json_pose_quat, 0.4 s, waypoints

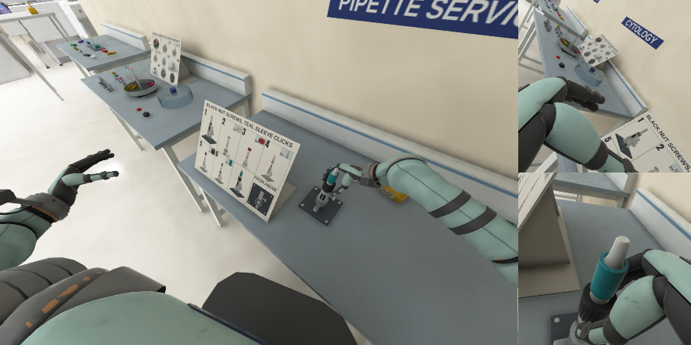R 489 -61 159, -25 40 -88, 86 50 -2, 45, tips 13 10 104, 18 68 105, 3 68 105. L 248 463 330, 86 -50 -9, -49 -87 8, 81, tips 13 10 103, 18 -89 104, 3 -89 105. Base. Camera 111 27 623, 59 24 -77, 34 -94 -3
{"right": {"position": [0.489, -0.061, 0.159], "rotation": [0.214, -0.486, -0.840, -0.113], "gripper": 0.045, "thumb": [0.013, 0.010, 0.104], "index": [0.018, 0.068, 0.105], "middle": [0.003, 0.068, 0.105]}, "left": {"position": [0.248, 0.463, 0.330], "rotation": [0.202, 0.721, -0.161, 0.643], "gripper": 0.081, "thumb": [0.013, 0.010, 0.103], "index": [0.018, -0.089, 0.104], "middle": [0.003, -0.089, 0.105]}, "base": [0.000, 0.000, 0.000]}

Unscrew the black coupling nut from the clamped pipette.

{"right": {"position": [0.489, -0.058, 0.160], "rotation": [0.142, -0.802, -0.543, -0.204], "middle": [0.003, 0.067, 0.105]}, "left": {"position": [0.248, 0.464, 0.329], "rotation": [0.202, 0.722, -0.160, 0.643]}}
